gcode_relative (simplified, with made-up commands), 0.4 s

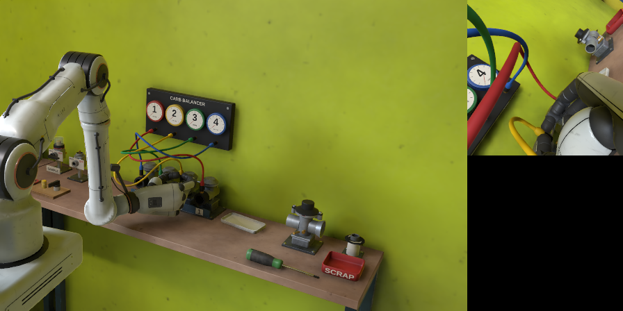R 728 -139 118, 99 -7 10, -7 -100 1, 0, tips 24 51 155, 26 77 157, 9 64 89, -14 61 80, -31 59 73. Base. Camera -766 -673 724, 92 23 -32, 27 -96 7

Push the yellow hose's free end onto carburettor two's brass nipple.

G91 G1 X-1.1 Y-0.2 Z-0.9 A0.3 B2.3 C0.0 S0.0
